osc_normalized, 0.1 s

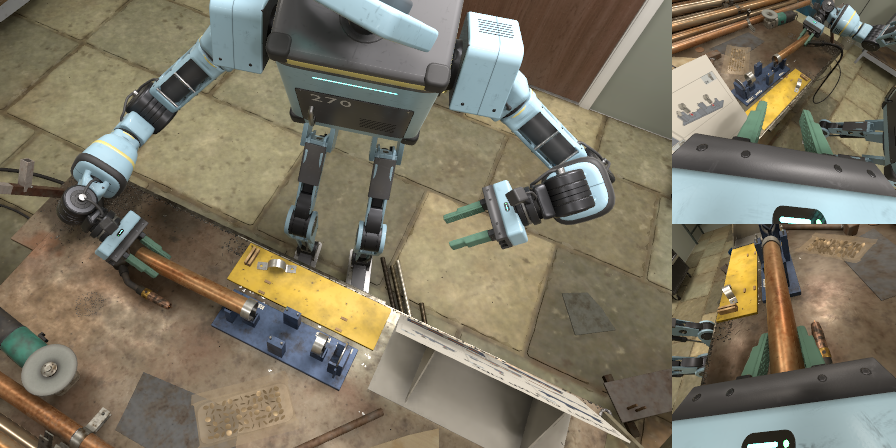R 486 -353 77, 22 82 -52, 97 -25 0, 37. L 398 241 318, 22 -80 -56, -96 -27 1, 47. Base. Camera 949 58 1148, -53 -4 -85, -19 98 8

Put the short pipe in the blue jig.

[0.004, 0.006, 0.001, 0.000, 0.000, 0.000, 1.00, 0.000, 0.000, 0.000, 0.000, 0.000, 0.000, 0.15, 0.000, 0.000, 0.000]
